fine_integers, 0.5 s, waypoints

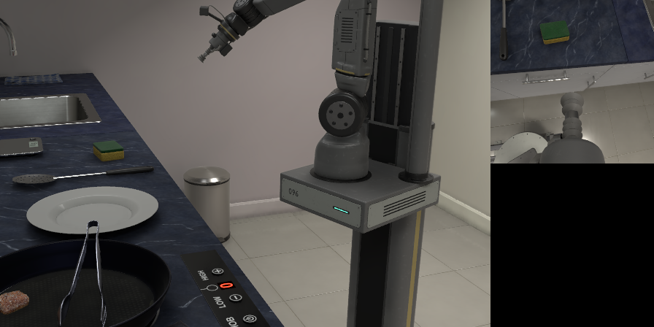R 213 -409 1161, 58 -41 -70, -31 -91 28, 40. Base. Camera 1279 1027 1410, -62 -72 -30, -76 65 1
21302,-40906,116052,25808,-2777,9463,4000,0,0,0

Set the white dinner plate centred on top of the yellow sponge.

44483,-38752,110847,26393,-823,10431,4000,4,6,0
